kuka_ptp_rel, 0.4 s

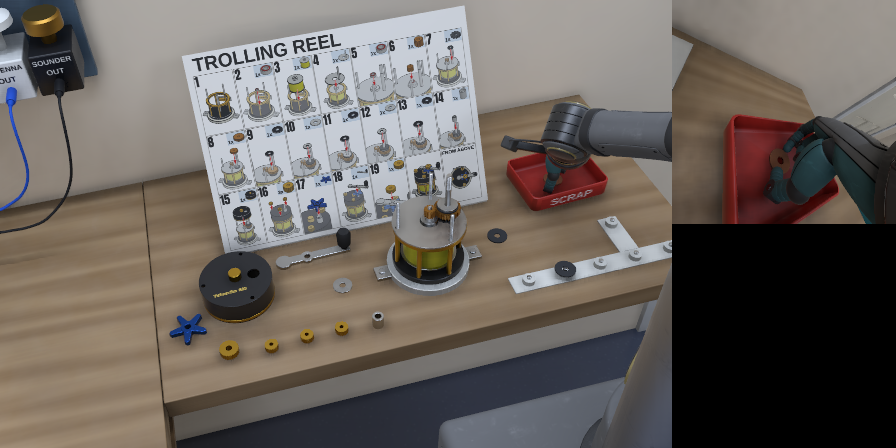R joints 55 76 61 86 -116 50 92, 601 -158 826, 6 6 -100, 74 -67 0, 14, tips 14 20 91, 14 57 92, 5 36 56. Torso joints 578. Base. Camera -220 350 1658, 70 -13 -70, -23 -97 -6

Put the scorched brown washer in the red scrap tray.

GRIP(19.6)
SET_thumb({thumb_x -0.5, thumb_y -5.8, thumb_z 0.2})
SET_index({index_x -0.9, index_y 6.9, index_z 0.3})
SET_middle({middle_x 0.0, middle_y 0.0, middle_z 1.1})
